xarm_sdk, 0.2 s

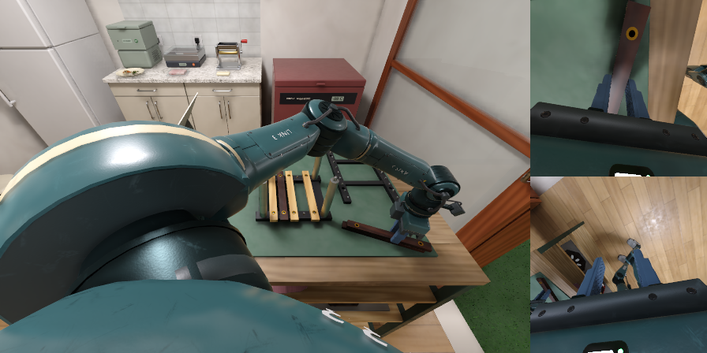R 388 -391 322, 0 1 -100, -73 -68 0, 46. L 563 142 39, 0 1 -100, -81 -59 0, 23. Base. Head 57 43. Camera 74 70 568, 40 62 -68, 84 -54 0
right.set_servo_cartesian([387.8, -391.3, 321.6, -179.9, 0.5, -46.8])
right.set_gripper_position(352)
left.set_servo_cartesian([562.9, 141.7, 38.7, -179.8, 0.5, -53.8])
left.set_gripper_position(178)
base.move(0.0, 0.0, 0.0)
head.move(57.2, 42.9)

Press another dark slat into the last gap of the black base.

right.set_servo_cartesian([387.8, -391.3, 321.5, -179.9, 0.5, -46.8])
left.set_servo_cartesian([563.0, 141.6, 38.8, -179.8, 0.4, -53.8])
left.set_gripper_position(0)
head.move(57.1, 42.9)
